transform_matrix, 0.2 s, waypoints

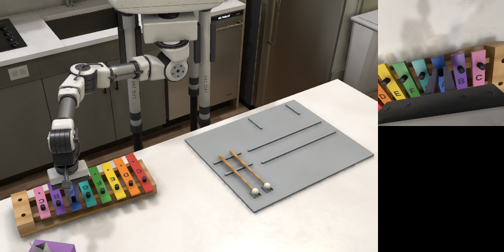R 742 -372 74, 0 -2 -100, 29 -96 1, 13. Base. Camera 1741 -162 1041, -80 12 -59, 15 99 0
matrix: 0.957 0.289 -0.004 0.742 0.289 -0.957 -0.015 -0.372 -0.009 0.013 -1.000 0.074; gripper: 0.013
base: 0.000 0.000 0.000

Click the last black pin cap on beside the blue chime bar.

matrix: 0.956 0.292 -0.009 0.743 0.292 -0.956 -0.010 -0.371 -0.012 0.007 -1.000 0.073; gripper: 0.024
